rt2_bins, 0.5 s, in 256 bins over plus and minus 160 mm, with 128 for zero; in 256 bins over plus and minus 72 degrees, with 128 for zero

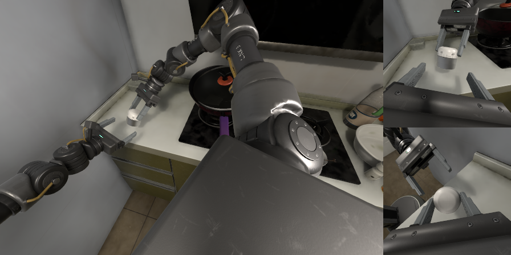R 584 -344 99, 23 71 -67, 96 -29 3, 61. L 576 -261 83, 19 -94 -28, -95 -10 -30, 100. Camera 96 -66 551, 39 -56 -73, -82 -57 0

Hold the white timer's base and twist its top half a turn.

0 127 128 128 128 127 131 137 129 125 126 124 130 129 23
